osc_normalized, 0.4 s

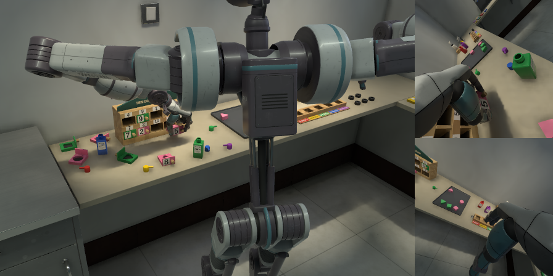R 387 -513 325, -1 0 -100, 97 23 -1, 119, tips 21 -14 152, 30 130 154, 6 130 155. L 527 186 66, 20 8 -98, -38 93 0, 31, tips 21 -23 153, 22 -93 155, 9 -56 79. Camera -1004 349 897, 85 -16 -49, -18 -98 2

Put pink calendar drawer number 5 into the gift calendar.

[0.000, 0.000, 0.000, 0.000, 0.000, 0.000, -1.00, 0.000, 0.000, 0.000, 0.000, 0.000, 0.000, 0.000, 0.000, 0.000, 0.074, 0.006, -0.039, 0.008, 0.010, -0.012, 0.74, 0.000, 0.000, 0.000, 0.000, 0.000, 0.000, 0.000, 0.000, 0.000]
